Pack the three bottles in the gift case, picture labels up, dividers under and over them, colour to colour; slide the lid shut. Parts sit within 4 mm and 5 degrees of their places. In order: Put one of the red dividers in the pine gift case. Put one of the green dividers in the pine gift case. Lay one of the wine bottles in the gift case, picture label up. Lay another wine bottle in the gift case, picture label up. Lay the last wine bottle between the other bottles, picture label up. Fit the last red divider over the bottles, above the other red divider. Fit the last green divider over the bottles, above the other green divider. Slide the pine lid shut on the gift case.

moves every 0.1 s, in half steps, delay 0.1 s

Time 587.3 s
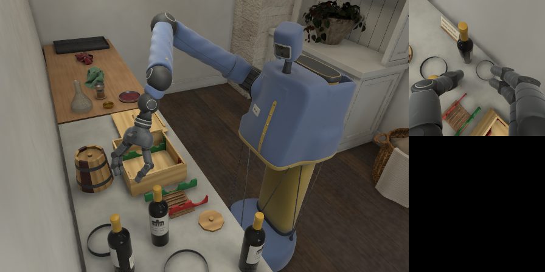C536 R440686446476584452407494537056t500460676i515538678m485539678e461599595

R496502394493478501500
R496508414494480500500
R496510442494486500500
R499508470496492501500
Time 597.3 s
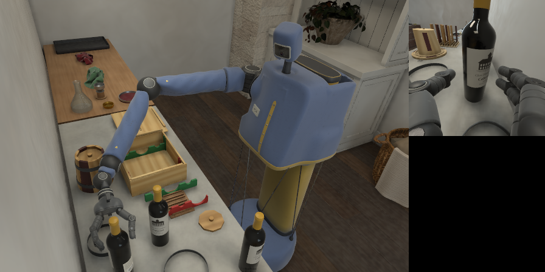C536 R429740418539524411409498459090t500442677i515555678m485554678e441672588

Rt500499500
hold
R504496501
hold
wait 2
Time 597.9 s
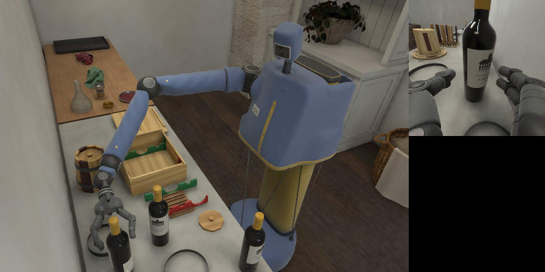C536 R429740418539524411409498459091t500442677i515555678m485556678e440671588

R506500492t500504500i500497500m500497500
R509504483t500506500i500495500m500495500
R514506472t500503500i500497500m500497500
R516508465t500507500i500494500m500494500
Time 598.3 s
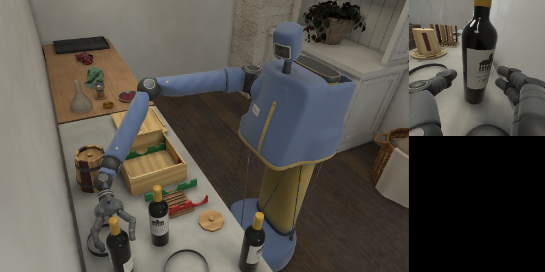C536 R430741416540524411409498459084t500446677i515553678m485553678e441672587

R517508463t500499500i500501500m500501500
R519508468t500503500i500496500m500496500
R511504477t500510500i500489500m500489500
R509500486t500512500i500488500m500488500
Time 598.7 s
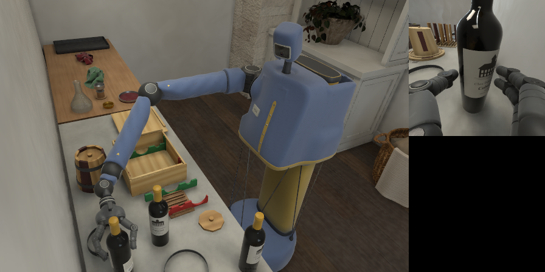C536 R433743409540524411409498459079t500448677i515550678m485550678e443675580

R506498492500500500500t500500499i500501500m500501500
Rt500508498i500496499m500498499
Rt500521496i500486498m500488498
Rt500533492i500475495m500477495
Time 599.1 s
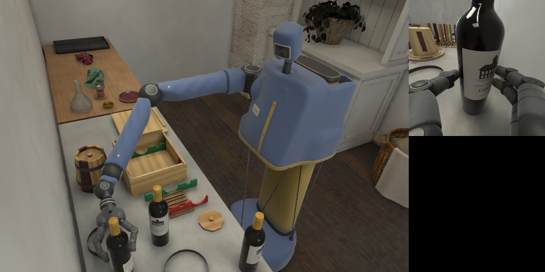C536 R434743407540524412409498459071t500452676i515546678m485545678e444676579

R503496500
R503490500t500534491i500472494m500474495
R503480500i500471494
R503460500501502499500
R503436500
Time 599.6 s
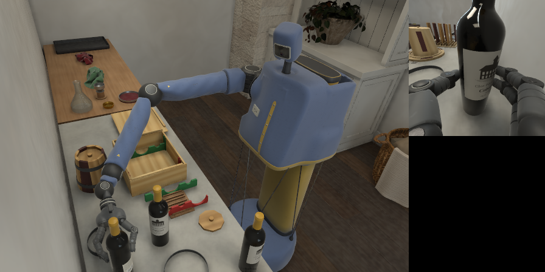C536 R434743407540525412409499459068t500454676i515545678m485544678e444675579

R506410506504506496500
R506394511509510492500
R504382516511516489500
R507378518514520486500
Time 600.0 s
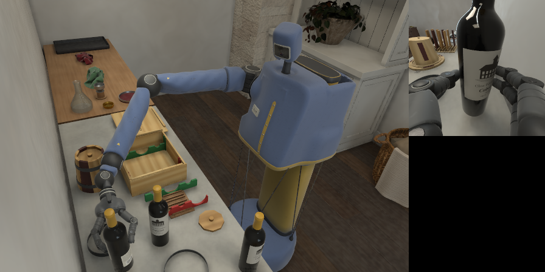C536 R434728408536527411407504463068t500454676i515545678m485544678e442662584

R511376526517522483500
R511376534521524482500
R512380544523528480500
R514382551524530479500e519392551
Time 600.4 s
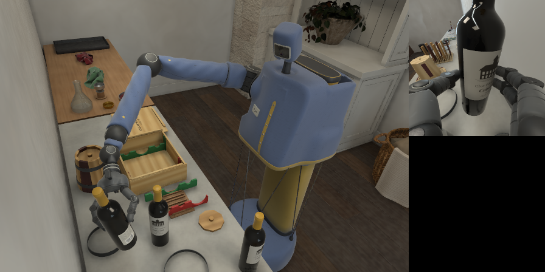C536 R435704414525535410404519481068t500454676i515545678m485544678e443640595

R515392561526530478500i500472494e525396551
R517396565526532478500e529402550
R517404571527534476500e534406548
R518412575528534475500e538412544
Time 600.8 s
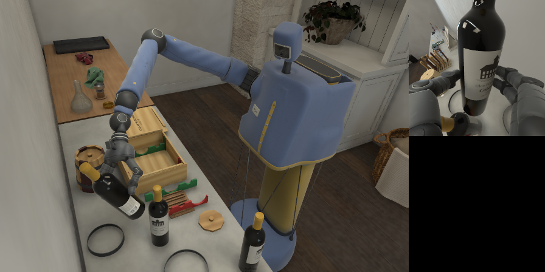C536 R437682426511548413407536508068t500455676i515546678m485544678e448616608

R516420579528536475500e539418540
R518428581528536475500e541424536
R518436584530534473500e541432530
R516444585530534473500e541438524
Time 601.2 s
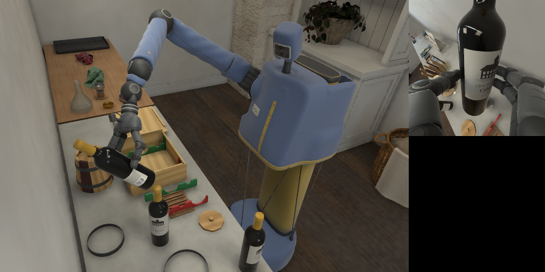C536 R440667443499564423421547540068t500455676i515546678m485545678e457597618

R516452585530536476500
R518458586531536475500
R519464588531536475500
R516470588531534475500
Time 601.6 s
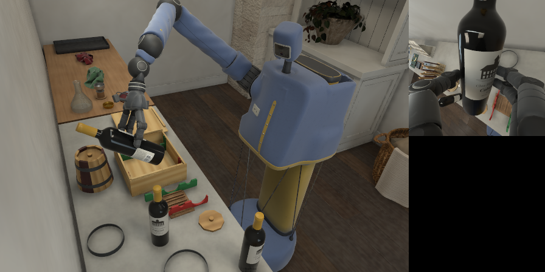C536 R444658462495579439445549568068t500456676i515546678m485545678e466584625

R515478589530534473500
R515484589530536473500
R515490589531536475500e524474499
R516494588533536473500e523476494
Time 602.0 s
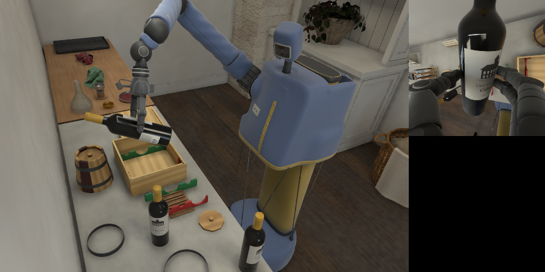C536 R447654482498590457475541588068t500456676i515546678m485545678e472578629

R516500588533536473500e517484494
R515508589533536473500e510490496
R514516588530534473500e504496496
R514522585530534473500e500500494
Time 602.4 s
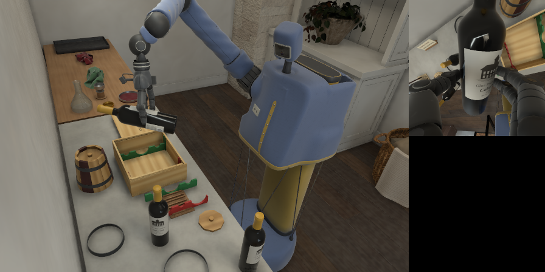C536 R450656501507597477506522597068t500456676i515546678m485545678e475574630

R514530585531536472500e499502493
R514536585531536472500e509492492
R514544582531534472500e503498492
R514552579533534473500e489512491
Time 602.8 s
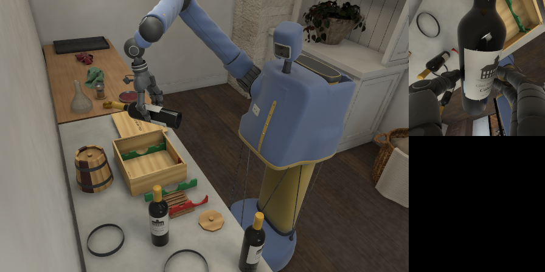C536 R453664520523597493534499594068t500455676i515546678m485545678e475574632

R511564576531536472500e486514491
R509574572530536473500e479522496
R509582569530534473500e462542498
R510590564528532475500e446562503
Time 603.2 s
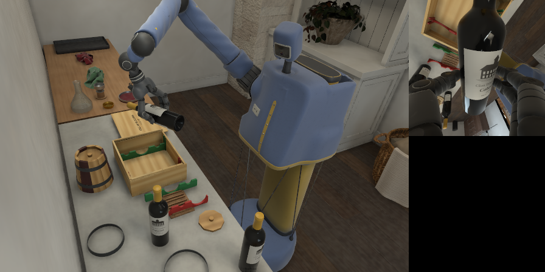C536 R456678537541591505554471579068t500455676i515546678m485545678e472578634

R508598554527530476500e441574502
R508600545524528479500e441580502
R508606537523526480500e441588502
R505606528521524482500e443590500
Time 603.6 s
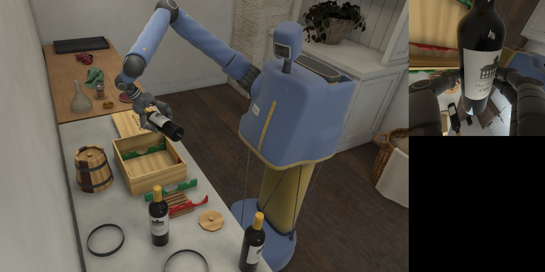C536 R458699549558581510563448558068t500455676i515545678m485544678e459593638

R504600518517522483500e451584495
R504590513514518486500e458578494
R503562509509512492500e472558494
R503534506507508496500e483536494
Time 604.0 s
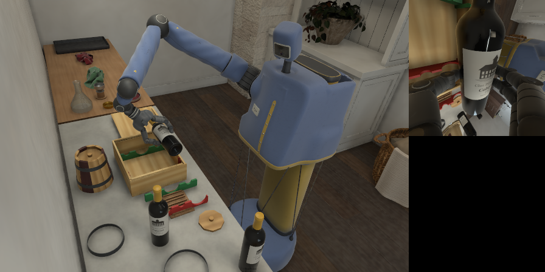C536 R459722554569572510563434539068t500454676i515544678m485543678e448612639

R504510501e493514493
R503498500i500475494m500476494e499502490
Re501496490
hold
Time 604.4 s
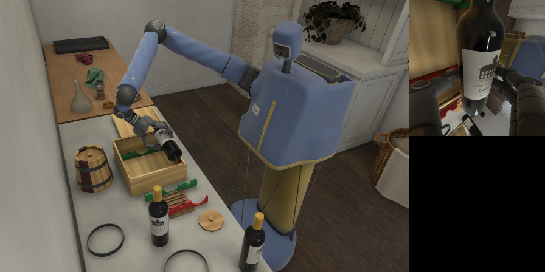C536 R459728555571570510563431535068t500453676i515544678m485543678e446617639

R500492497
R500502497
R500514497
R500530497
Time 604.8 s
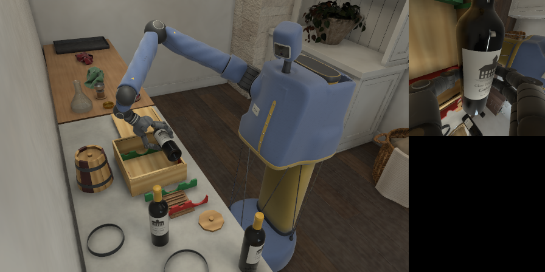C536 R459729555571570510564431535068t500453676i515544678m485543678e446617639

R497542497497500500500
R497548497e485538490
R499550499e487534487
R503546497e489530486
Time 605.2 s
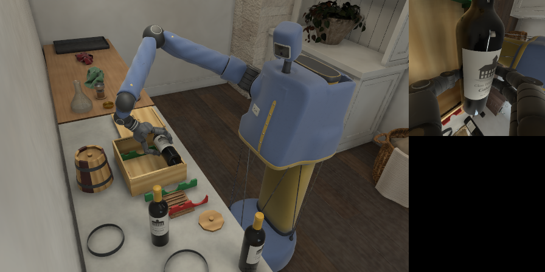C536 R458739554571570509563432536068t500453676i515544678m485543678e443624638

R504542499e489532489
R503536500e490528490
R503528500e493520490
R503520500
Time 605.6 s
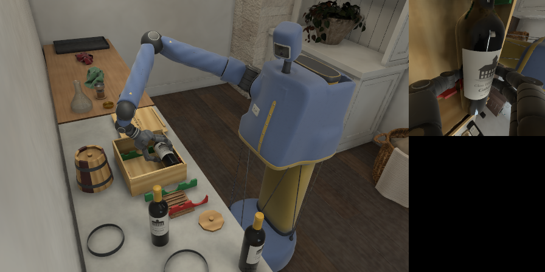C536 R458750554571570509563432536068t500453676i515544678m485543678e441631637

R503514500
R503512500
R501508499
R501506499
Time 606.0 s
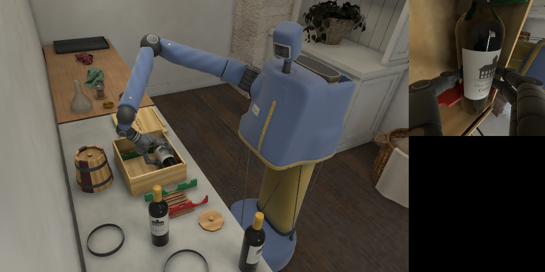C536 R458755555571570509563432536068t500453676i515544678m485543678e440634636

R501504499
R500502500
R500500500
hold
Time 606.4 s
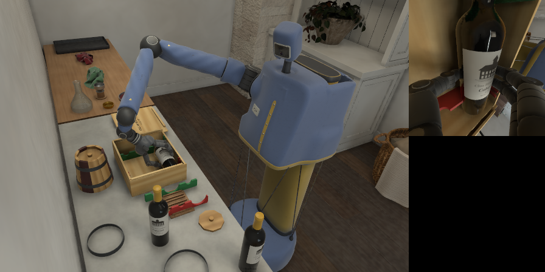C536 R458757554571570509564432536068t500454676i515545678m485543678e439636636

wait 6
R501496499500500500500
R501494499
R501492499
R501496499t500526494i500479496m500481496
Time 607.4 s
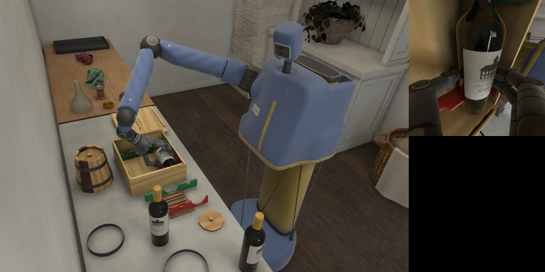C536 R458757554571570509564432536068t500454676i515545678m485544678e439636636

Rt500509499i500493499m500493499
Rt500499500i500501500m500501500
Rt500498500i500502500m500502500
Rt500497500i500503500m500503500
Rt500497500i500504500m500504500
Rt500497500
Ri500502500m500503500
hold
